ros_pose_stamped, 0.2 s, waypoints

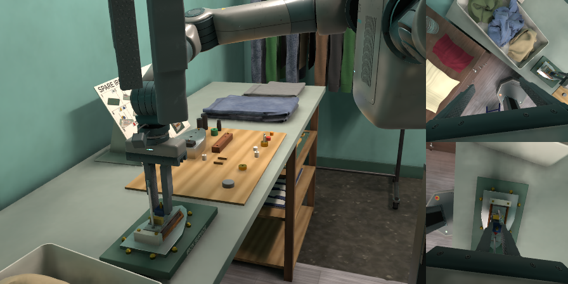R 564 24 84, 0 0 -100, 96 -27 0, 23. L 444 480 470, 0 0 -100, 50 -86 0, 128. Base. Camera 338 871 565, 11 -93 -35, -99 -10 -4
right_pose: {position: {x: 0.5638, y: 0.0241, z: 0.0838}, orientation: {x: -0.796, y: -0.605, z: -0.001, w: 0.002}}
right_gripper: {position: 0.0229}
left_pose: {position: {x: 0.4437, y: 0.4802, z: 0.4699}, orientation: {x: 0.966, y: 0.260, z: -0.001, w: 0.001}}
left_gripper: {position: 0.1280}
base: {forward: 0.0000, left: 0.0000, turn_left: 0.000}

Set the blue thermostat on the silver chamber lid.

right_pose: {position: {x: 0.5634, y: 0.0233, z: 0.0733}, orientation: {x: -0.796, y: -0.605, z: -0.001, w: 0.002}}
right_gripper: {position: 0.0139}
left_pose: {position: {x: 0.4437, y: 0.4803, z: 0.4699}, orientation: {x: 0.966, y: 0.260, z: -0.001, w: 0.001}}
base: {forward: 0.0000, left: 0.0001, turn_left: 0.001}
